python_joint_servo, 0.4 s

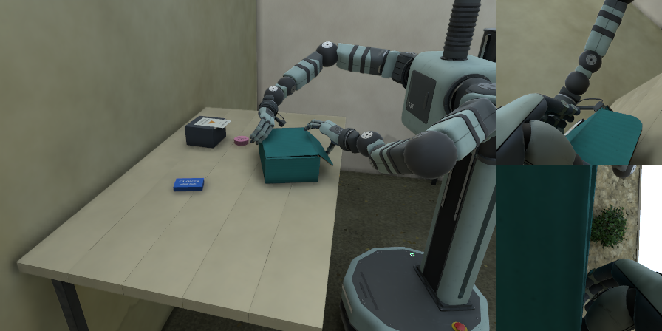R joints 100 38 59 85 -7 -24 -134, 611 -45 75, 62 42 -67, -26 91 32, 24, tips 12 21 105, 17 57 105, 3 58 105, -10 58 102. L joints 88 45 55 135 -33 30 -108, 407 -33 77, 34 -63 -70, -50 51 -70, 81, tips 14 9 104, 18 -88 105, 3 -89 106, -11 -90 102. Torso joints 620. Base. Camera 657 1011 525, -2 -89 -45, -100 3 -2
right.servo_j([1.739, 0.659, 1.030, 1.489, -0.118, -0.410, -2.332])
right.gripper.move(0.024)
right.move_thumb(0.012, 0.021, 0.105)
right.move_index(0.017, 0.057, 0.105)
right.move_middle(0.003, 0.058, 0.105)
right.move_ring(-0.010, 0.058, 0.102)
left.servo_j([1.535, 0.782, 0.952, 2.359, -0.582, 0.522, -1.889])
left.gripper.move(0.081)
left.move_thumb(0.014, 0.009, 0.104)
left.move_index(0.018, -0.088, 0.105)
left.move_middle(0.003, -0.089, 0.106)
left.move_ring(-0.011, -0.090, 0.102)
torso.move(0.620)
base.move(0.000, 0.000, 0.000)

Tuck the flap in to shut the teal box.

right.servo_j([1.738, 0.657, 1.029, 1.492, -0.118, -0.408, -2.333])
right.move_thumb(0.013, 0.021, 0.105)
right.move_index(0.018, 0.058, 0.105)
left.servo_j([1.395, 0.773, 0.966, 2.254, -0.705, 0.395, -2.001])
left.move_thumb(0.013, 0.012, 0.103)
left.move_index(0.018, -0.089, 0.105)
left.move_middle(0.003, -0.089, 0.105)
